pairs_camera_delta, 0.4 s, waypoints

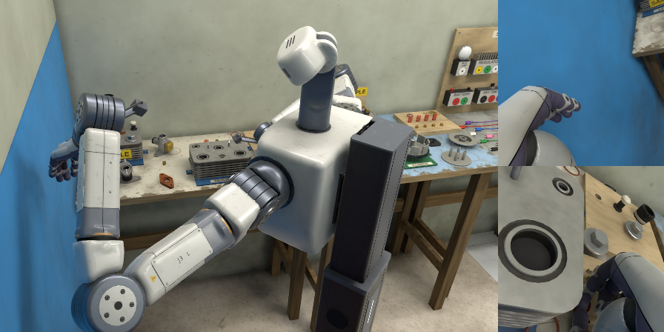R 47 17 1666, -4 86 51, 9 -51 86, 0, tips 18 38 106, 20 51 107, 7 44 68, -9 41 61, -21 40 55. L -339 35 963, -3 85 52, 79 34 -51, 96, tips 15 12 123, 21 -106 124, 4 -106 125, -13 -107 122, -28 -104 102. Base. Camera 879, 3 -86 -52

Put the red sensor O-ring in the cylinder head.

R: position x=+1 y=-2 z=-1 rotation rx=+0.2 ry=+0.0 rz=+0.0 thumb thumb_x=+0 thumb_y=+2 thumb_z=+0 index index_x=+0 index_y=-3 index_z=-1 middle middle_x=+0 middle_y=+0 middle_z=-2 ring ring_x=+0 ring_y=+0 ring_z=-1 little little_x=+0 little_y=+0 little_z=+0 | L: position x=+0 y=+0 z=+0 | base forward=+0 left=+0 turn_left=+0.0
